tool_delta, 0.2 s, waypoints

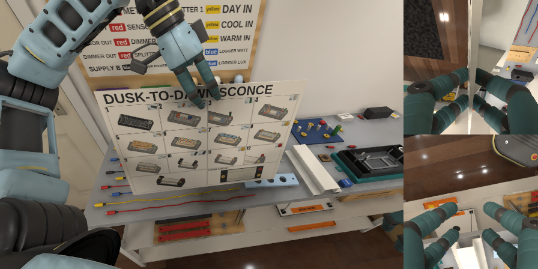R 421 387 101, 0 100 1, -100 0 7, 28, tips 19 -22 131, 19 22 131, -19 22 131, -19 -22 131. L 11 178 297, 46 89 -6, -15 14 98, 0, tips 19 5 130, 19 -7 130, -19 -7 130, -19 5 130. Base. Head 28 43. Camera 1383, 0 69 72, 100 0 0

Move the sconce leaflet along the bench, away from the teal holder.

R499499501500500500501t500499500i500501500m500501500r500500500 L499501500500500500501t500478486i500535473m500535474r500467473 B481525499
